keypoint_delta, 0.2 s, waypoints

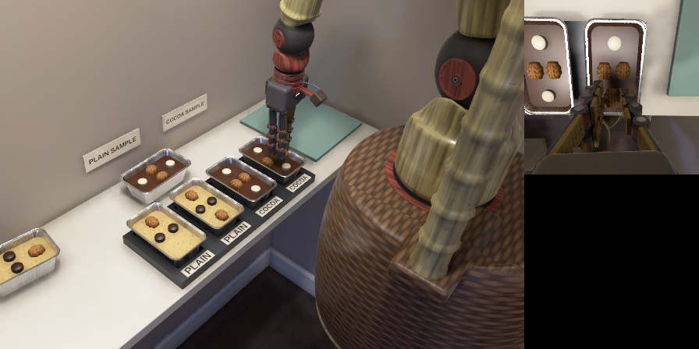R 91 694 943, 0 100 2, 59 -1 81, 22. Base. Camera 796, 4 64 77, 100 -7 0

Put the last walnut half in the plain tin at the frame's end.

R459500446500500501495502494 B500500500
